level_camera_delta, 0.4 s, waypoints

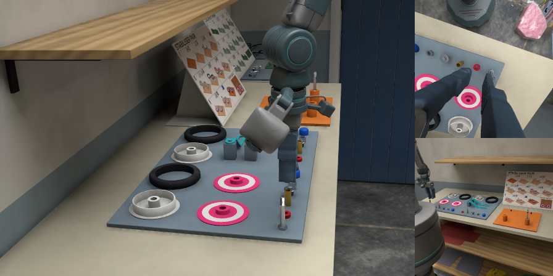R 135 422 931, 0 100 1, -22 1 -97, 26. Base. Camera 536, -2 34 94, 100 5 0

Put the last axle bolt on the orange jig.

R490508462499500500500 B500500500
